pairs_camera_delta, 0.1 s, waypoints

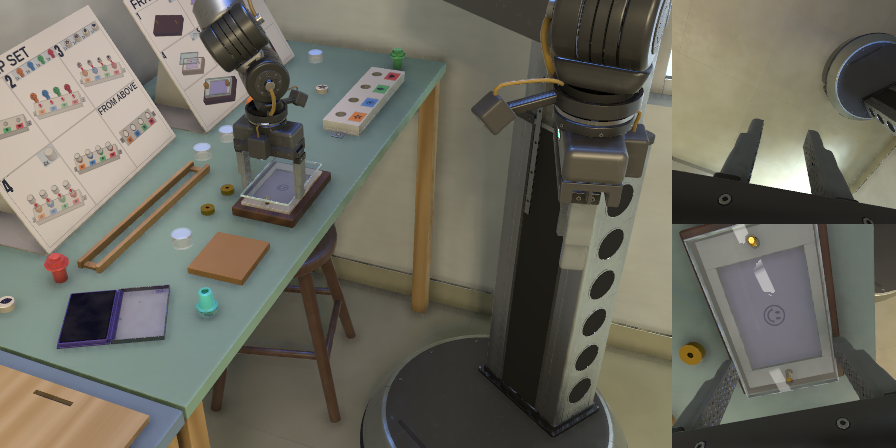R -110 -67 1384, 3 82 58, 92 20 -33, 91. L 213 14 723, 3 82 57, 18 -57 80, 40. Base. Camera 781, -3 -82 -57

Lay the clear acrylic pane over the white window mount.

R: position x=-2 y=+5 z=+2 rotation rx=-0.3 ry=+0.7 rz=+0.2 grip=-10 | L: position x=+0 y=+0 z=+0 | base forward=+0 left=+0 turn_left=+0.0
